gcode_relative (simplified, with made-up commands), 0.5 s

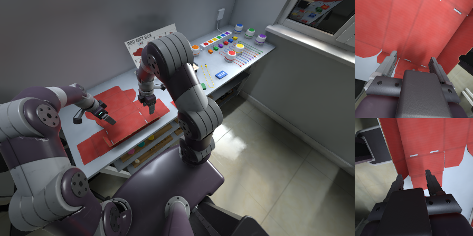R 414 -170 125, 1 15 -99, 100 -2 1, 59. L 508 41 115, 2 -11 -99, -98 -22 1, 86. Base. Camera -5 -43 706, 39 -32 -86, -63 -78 0

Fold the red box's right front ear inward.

T1 G91 G1 X-63.0 Y-11.2 Z2.2 A-3.5 B0.2 C-0.2 S59.1
T2 G91 G1 X-42.1 Y-28.6 Z-67.0 A0.7 B-0.4 C-12.1 S85.6
